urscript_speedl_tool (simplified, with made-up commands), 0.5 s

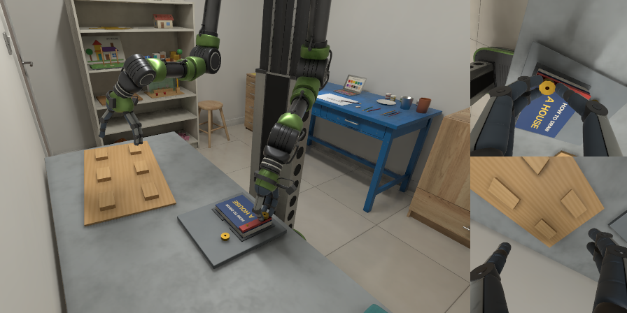R -378 387 875, -9 98 -17, 96 5 -26, 122, tips 0 -70 146, 12 69 147, -12 69 147. L 102 543 680, 0 100 0, -60 0 -80, 18, tips 0 18 145, 12 -17 146, -12 -17 147. Base. Camera 611, 1 46 89, 100 -2 0

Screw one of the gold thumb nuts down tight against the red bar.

right: speedl(in_tool([0.000, 0.000, 0.000, 0.00, 0.00, 0.00]), a=5)
right: rq_move(9)
right: set_thumb([0.000, 0.000, 0.000])
right: set_index([0.000, 0.000, 0.000])
right: set_middle([0.000, 0.000, 0.000])
left: speedl(in_tool([-0.001, 0.000, 0.002, 0.01, 0.00, 1.10]), a=5)
left: rq_move(251)
left: set_thumb([0.000, -0.007, -0.003])
left: set_index([0.000, 0.007, -0.002])
left: set_middle([0.000, 0.004, -0.001])
set_base([0.000, 0.000, 0.000])
